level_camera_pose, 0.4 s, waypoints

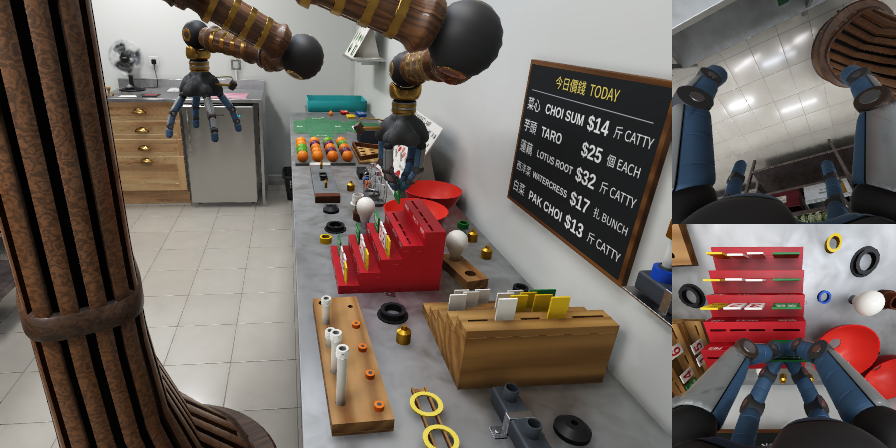R 170 380 1163, 0 100 0, 64 0 77, 6, tips 0 -12 178, 11 0 179, -1 14 178, -14 1 179. L -413 325 1502, 0 100 0, 50 0 -87, 195, tips 0 110 179, 110 0 179, 0 -110 179, -110 0 179. Base. Camera 602, 1 39 92, 100 -2 0
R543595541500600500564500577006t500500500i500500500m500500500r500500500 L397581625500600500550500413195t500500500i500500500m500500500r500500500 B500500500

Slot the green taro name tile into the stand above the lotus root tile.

R543603541502600499563500577000t500509495i487502492m506493496r509493495 L397581626500600500550500413195
